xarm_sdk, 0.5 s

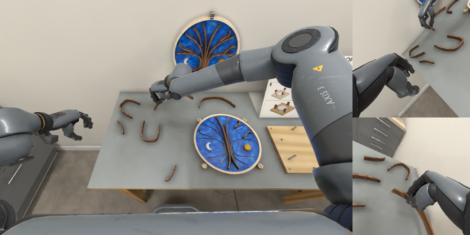R 619 81 81, 3 5 -100, 49 87 6, 0, tips 16 38 123, 24 54 125, 6 54 124, -14 42 56. L 412 357 135, 0 0 -100, -97 26 0, 38, tips 17 -20 124, 26 -74 125, 6 -74 125, -13 -40 67. Base. Camera 123 -1 611, 59 -1 -81, -2 -100 0
right.set_servo_cartesian([619.3, 80.9, 81.3, 176.5, 0.3, 150.5])
right.set_gripper_position(0)
right.move_thumb(16.5, 38.2, 122.7)
right.move_index(24.1, 54.4, 124.6)
right.move_middle(5.6, 54.5, 124.2)
right.move_ring(-13.5, 42.5, 56.1)
left.set_servo_cartesian([412.4, 357.1, 135.2, -179.9, 0.2, -105.0])
left.set_gripper_position(336)
left.move_thumb(17.1, -19.7, 123.7)
left.move_index(26.0, -74.4, 125.0)
left.move_middle(5.6, -73.8, 124.6)
left.move_ring(-13.1, -40.1, 66.7)
base.move(0.0, 0.0, 0.0)

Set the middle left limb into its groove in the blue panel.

right.set_servo_cartesian([582.7, 11.3, 82.1, 177.5, -0.1, 124.0])
right.move_thumb(20.6, 64.8, 110.7)
right.move_index(23.1, 39.4, 117.7)
right.move_middle(5.6, 41.5, 117.2)
right.move_ring(-13.4, 42.5, 56.0)
left.set_servo_cartesian([412.9, 357.1, 135.2, -180.0, 0.3, -105.0])
left.set_gripper_position(335)
left.move_thumb(17.1, -18.9, 123.7)
left.move_index(26.2, -74.5, 125.0)
left.move_middle(5.6, -73.7, 124.6)
left.move_ring(-13.1, -40.1, 66.8)
